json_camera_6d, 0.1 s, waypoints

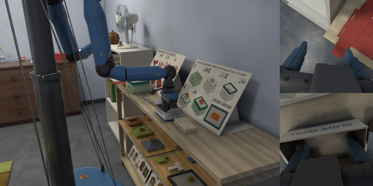R 155 110 1301, 4 95 30, 33 27 -90, 86. L -239 -226 1983, 24 74 63, 70 32 -64, 87. Base. Camera 520, -4 -95 -30
{"right": {"position": [0.155, 0.110, 1.301], "rotation": [0.943, -0.134, 0.304, 0.330, 0.273, -0.904], "gripper": 0.086}, "left": {"position": [-0.239, -0.226, 1.983], "rotation": [0.677, -0.591, 0.439, 0.695, 0.319, -0.644], "gripper": 0.087}, "base": [0.000, 0.000, 0.000]}

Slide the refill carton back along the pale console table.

{"right": {"position": [0.164, 0.104, 1.302], "rotation": [0.935, -0.140, 0.325, 0.352, 0.270, -0.896], "gripper": 0.086}, "left": {"position": [-0.237, -0.225, 1.984], "rotation": [0.676, -0.589, 0.442, 0.699, 0.324, -0.638], "gripper": 0.087}, "base": [0.000, 0.000, 0.000]}
